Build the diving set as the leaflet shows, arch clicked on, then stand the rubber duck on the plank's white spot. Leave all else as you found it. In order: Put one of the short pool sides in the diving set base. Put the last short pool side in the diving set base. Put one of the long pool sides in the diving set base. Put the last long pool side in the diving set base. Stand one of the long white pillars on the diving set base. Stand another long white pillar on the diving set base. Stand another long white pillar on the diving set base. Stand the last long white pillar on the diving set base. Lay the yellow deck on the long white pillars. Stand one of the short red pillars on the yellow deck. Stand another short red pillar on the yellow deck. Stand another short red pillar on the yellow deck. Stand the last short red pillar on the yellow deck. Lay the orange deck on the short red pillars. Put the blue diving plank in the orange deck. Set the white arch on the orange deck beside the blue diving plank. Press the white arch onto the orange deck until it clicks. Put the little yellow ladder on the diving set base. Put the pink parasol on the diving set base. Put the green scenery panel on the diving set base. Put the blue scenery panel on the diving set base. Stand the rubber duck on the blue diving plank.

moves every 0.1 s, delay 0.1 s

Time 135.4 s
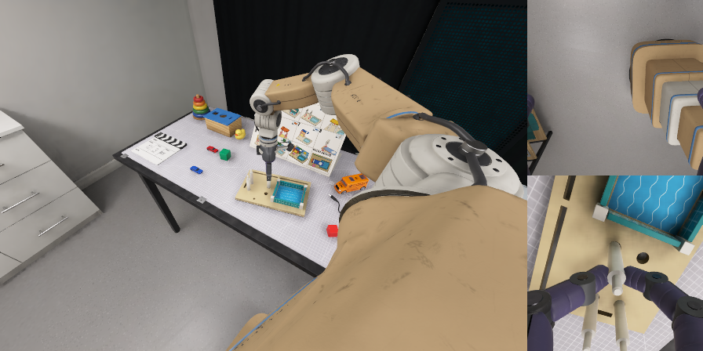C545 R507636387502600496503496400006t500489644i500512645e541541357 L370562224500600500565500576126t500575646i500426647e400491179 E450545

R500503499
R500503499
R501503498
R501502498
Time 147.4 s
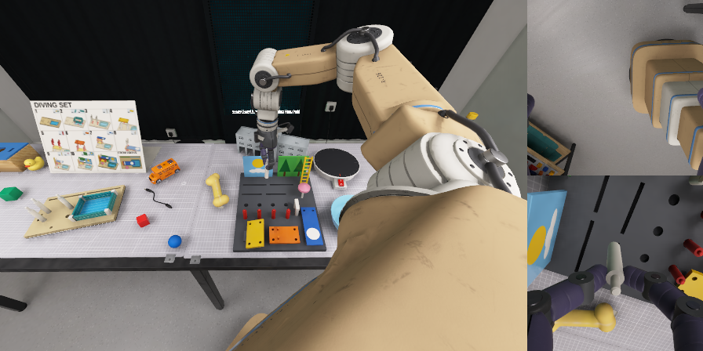C545 R504616380500600500533500406007t500487645i500511646e548529356 L370562224500600500565500576126t500575646i500426647e400491179 E450545

L500499498 B539518541
B541519544
B543520547
B544521548
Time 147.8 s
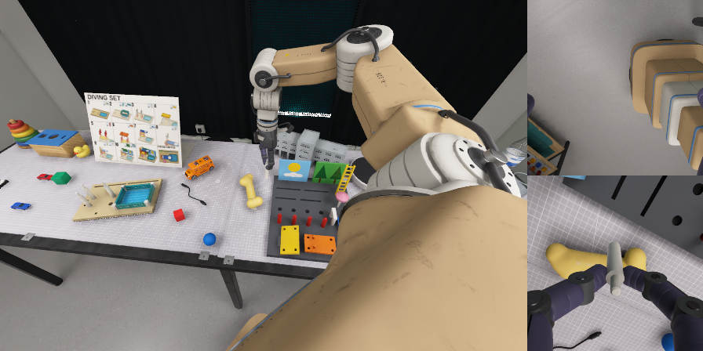C545 R504616380500600500533500406007t500487645i500511646e549529356 L370562224500600500565500576126t500575646i500426647e400491179 E450545

B546522550
B546522550
B546522549
B545522549
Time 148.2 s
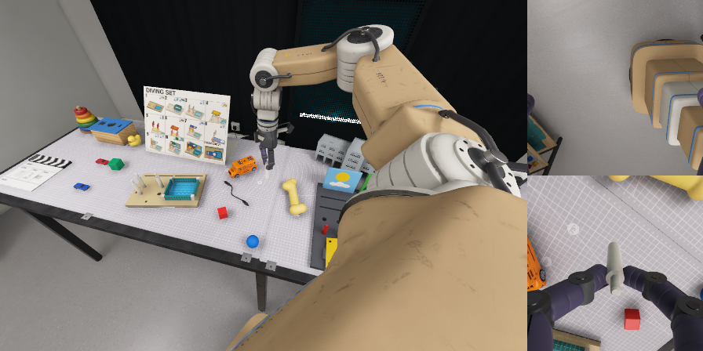C545 R505616380500600500533500406007t500487645i500511646e549529356 L370562224500600500565500576126t500575646i500426647e400491178 E450545

B545521549
B543520547
B542519545
B538518541
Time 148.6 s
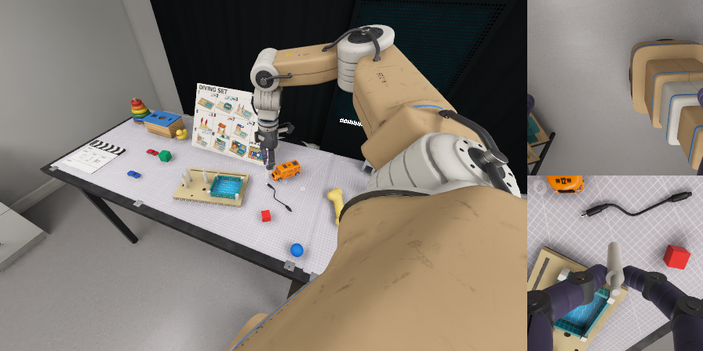C545 R505616380500600500533500406007t500487645i500511646e549529356 L370561224500600500565500576126t500575646i500426647e400491178 E450545

B536517540
B533515536
B529513532
B525511526
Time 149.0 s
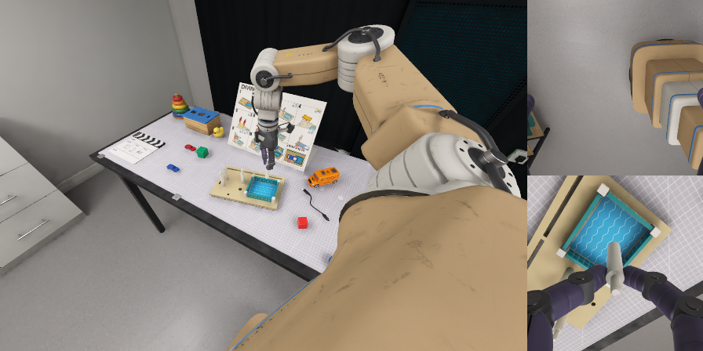C545 R505616380500600500533500406007t500487645i500511646e546529357 L370562224500600500565500576126t500575646i500426647e399491178 E450545

B521510522
B516508518
B511505512
B507502507
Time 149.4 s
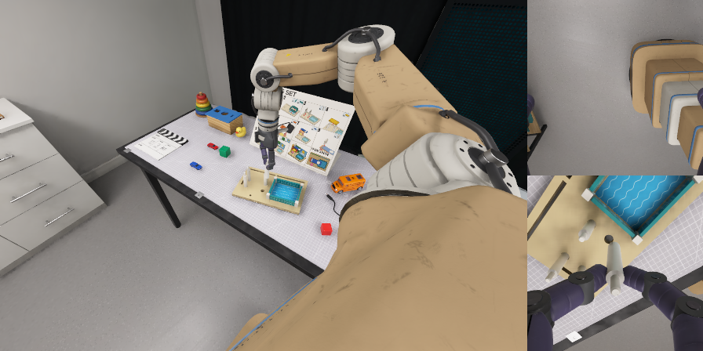C545 R505616380500600500533500406007t500487645i500511646e550528356 L370562224500600500565500576126t500575646i500426647e401491178 E450545

hold
hold
hold
hold
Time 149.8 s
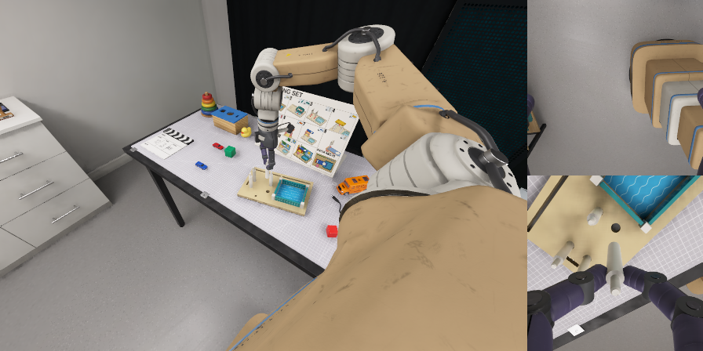C545 R505616380500600500533500406007t500487645i500511646e550529356 L370561224500600500565500576126t500575646i500426647e400491178 E450545

hold
R501512499
R501525499500500499500
R502533499499501498500t500517492i500476488
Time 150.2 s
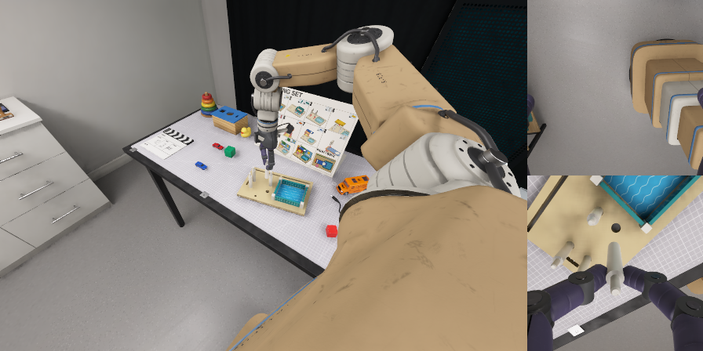C545 R505618381500600500533500406007t500487645i500511646e549530356 L370562224500600500565500576126t500575646i500426647e400491179 E450545

R501533499t500520490i500472485
R501525499t500523488i500467481
R501515499t500526485i500463476
R501508498t500525486i500464478
